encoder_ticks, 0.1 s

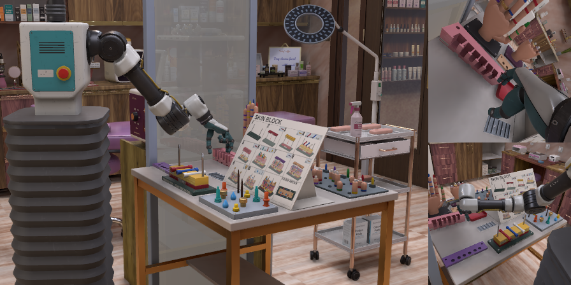R joints 5 38 83 1 -83 62, 378 -580 86, -18 -5 -98, 37 -93 -2, 69, tips 15 5 125, 23 89 125, 6 89 125, -10 40 66, -22 39 60. Torso joints 438. Base. Camera -2044 -404 588, 98 -6 -19, -6 -100 0
2109,2479,2991,2058,1109,2759,69,15,5,125,23,89,125,6,89,125,-10,40,66,-22,39,60,438,0,0,2048

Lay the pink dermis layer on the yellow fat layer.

2242,2443,2819,2032,1213,2733,69,15,5,125,23,89,125,6,89,125,-10,41,66,-22,39,60,438,0,0,2048
